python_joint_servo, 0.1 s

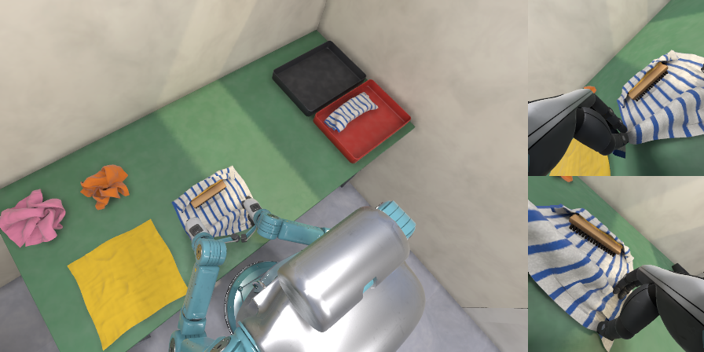R joints 4 6 -44 115 -29 -91 58, 357 -76 815, -1 1 -100, 95 -31 -1, 55, tips 15 11 124, 21 82 125, 4 82 125. L joints 16 21 -38 131 -1 -98 43, 391 124 907, 0 0 -100, -100 0 0, 0, tips 15 -32 123, 21 -44 123, 4 -44 124. Torso joints 347. Base. Camera 163 191 1939, 23 -34 -91, -62 -77 13
right.servo_j([0.062, 0.105, -0.775, 2.014, -0.504, -1.597, 1.006])
right.gripper.move(0.055)
right.move_thumb(0.015, 0.011, 0.124)
right.move_index(0.021, 0.082, 0.125)
right.move_middle(0.004, 0.082, 0.125)
left.servo_j([0.286, 0.358, -0.671, 2.293, -0.025, -1.718, 0.742])
left.gripper.move(0.000)
left.move_thumb(0.015, -0.032, 0.123)
left.move_index(0.021, -0.044, 0.123)
left.move_middle(0.004, -0.044, 0.124)
torso.move(0.347)
base.move(0.000, 0.000, 0.000)

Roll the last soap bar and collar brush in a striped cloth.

right.servo_j([0.061, 0.105, -0.768, 2.010, -0.490, -1.596, 1.003])
right.gripper.move(0.056)
right.move_thumb(0.015, 0.013, 0.124)
right.move_index(0.021, 0.081, 0.125)
right.move_middle(0.004, 0.081, 0.125)
left.servo_j([0.287, 0.357, -0.671, 2.293, -0.024, -1.718, 0.742])
left.move_thumb(0.016, -0.037, 0.123)
left.move_index(0.021, -0.041, 0.122)
